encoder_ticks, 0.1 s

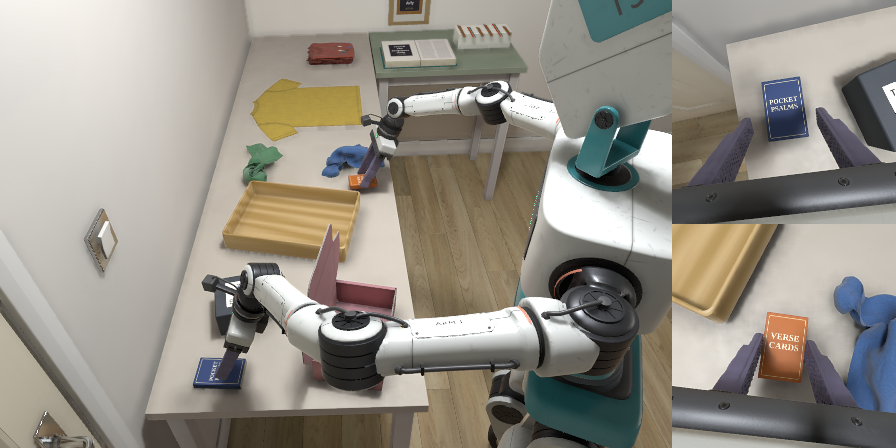R joints 78 43 -110 32 130 -52 -53, 643 -472 42, 35 20 -91, 49 -87 0, 55. L joints 90 30 -115 68 -104 56 68, 664 273 84, 38 14 -91, 35 -94 0, 84. Torso joints 396. Base. Camera 178 733 988, 32 -68 -66, -92 -40 -3
2936,2538,800,2410,3531,1458,1440,55,3073,2393,743,2820,860,2683,2821,84,396,0,0,2048

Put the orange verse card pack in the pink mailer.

3015,2603,760,2571,3465,1483,1554,52,3073,2393,743,2820,860,2683,2821,84,396,0,0,2048
